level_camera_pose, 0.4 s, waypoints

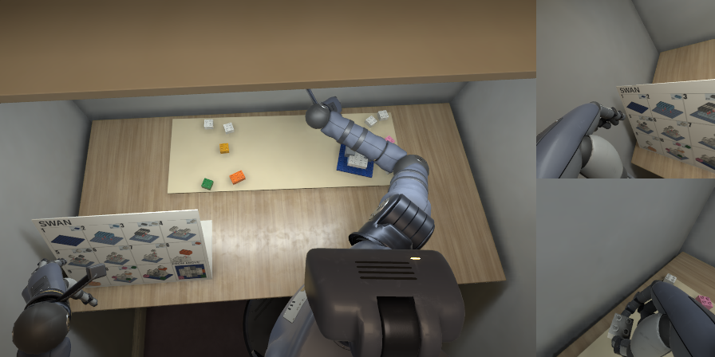R 203 1001 669, -21 90 38, 87 0 49, 14, tips 15 27 124, 16 67 125, 7 44 63, -10 42 56, -22 42 51. L -402 758 59, 0 100 0, 74 0 -68, 96, tips 15 12 123, 21 -106 124, 4 -106 125, -13 -107 122, -28 -104 102. Camera 1098, 2 93 37, 100 -2 0
R551750417479590538587500549014t500500500i500500500m500500500r500500500l500500500 L399690265500600500574500432096t500500500i500500500m500500500r500500500l500500500

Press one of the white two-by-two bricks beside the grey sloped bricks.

R554733415465590526561501579000t502520494i503480494r500499501 L400689265
